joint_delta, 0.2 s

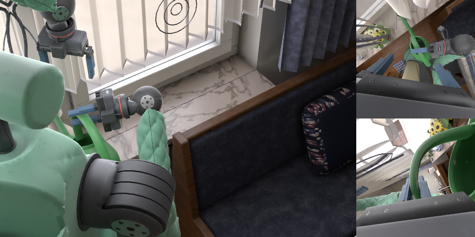R joints 10 2 -15 132 95 -96 63, 467 64 768, -37 92 -11, -17 -19 -97, 19. L joints 168 11 -143 135 151 -44 56, 483 59 930, 4 3 -100, -1 -100 -3, 110. Torso joints 874. Camera -540 -451 1851, 69 15 -71, 20 -98 -2

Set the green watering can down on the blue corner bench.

R462519525531520504459481 L500499500500500500500500
